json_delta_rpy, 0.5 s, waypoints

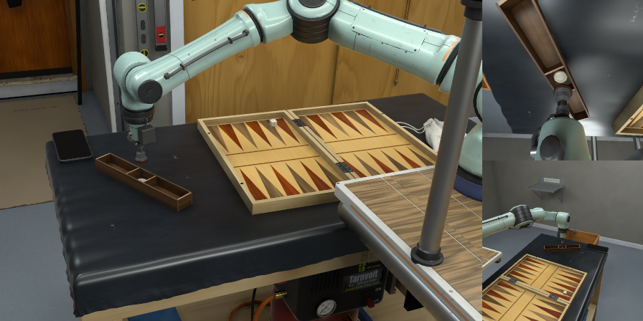R 645 560 63, 0 0 -100, 30 -95 0, 0. Camera -505 781 670, 82 -33 -46, -36 -93 3

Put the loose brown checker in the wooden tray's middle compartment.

{"arm": {"position": {"x": -4.5, "y": 3.0, "z": -3.7}, "rotation": {"roll": 0.1, "pitch": 0.1, "yaw": 0.0}}}
